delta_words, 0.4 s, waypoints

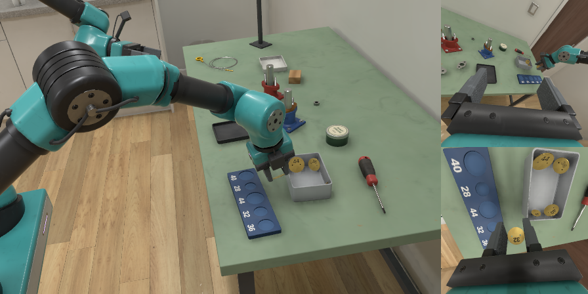R 75 619 803, 16 96 22, 95 -22 24, 31. L -241 436 1130, 95 23 -20, -13 -29 -95, 94. Camera 726, -5 56 83, 100 9 0

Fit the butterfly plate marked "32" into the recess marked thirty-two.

R left 30 down 14 near 25 tipaway 8 cw 27 tipleft 9 close 2 L right 0
